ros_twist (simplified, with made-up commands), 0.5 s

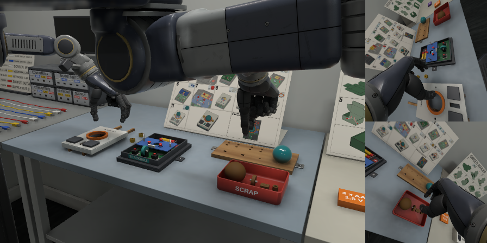R 370 -293 154, 0 0 -100, 100 0 0, 12, tips 15 28 124, 15 66 126, 6 44 74, -10 40 66, -21 39 59. L 392 145 101, -1 1 -100, -47 88 2, 67, tips 15 -5 124, 24 -88 125, 7 -88 125, -10 -40 66, -22 -39 60. Base. Camera -270 -466 382, 83 45 -32, 48 -88 0

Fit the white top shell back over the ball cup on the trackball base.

right_twist: {linear: {x: 0.000, y: 0.000, z: 0.000}, angular: {x: 0.00, y: 0.00, z: 0.00}}
right_gripper: {position: 0.012}
right_thumb: {thumb_x: 0.000, thumb_y: 0.000, thumb_z: 0.000}
right_index: {index_x: 0.000, index_y: 0.000, index_z: 0.000}
right_middle: {middle_x: 0.000, middle_y: 0.000, middle_z: 0.000}
right_ring: {ring_x: 0.000, ring_y: 0.000, ring_z: 0.000}
right_little: {little_x: 0.000, little_y: 0.000, little_z: 0.000}
left_twist: {linear: {x: -0.020, y: 0.094, z: -0.003}, angular: {x: -0.04, y: -0.01, z: -0.70}}
left_gripper: {position: 0.067}
left_thumb: {thumb_x: 0.000, thumb_y: 0.000, thumb_z: 0.000}
left_index: {index_x: 0.000, index_y: 0.000, index_z: 0.000}
left_middle: {middle_x: 0.000, middle_y: 0.000, middle_z: 0.000}
left_ring: {ring_x: 0.000, ring_y: 0.000, ring_z: 0.000}
left_little: {little_x: 0.000, little_y: 0.000, little_z: 0.000}
cmd_vel: {linear: {x: 0.000, y: 0.000}, angular: {z: 0.000}}
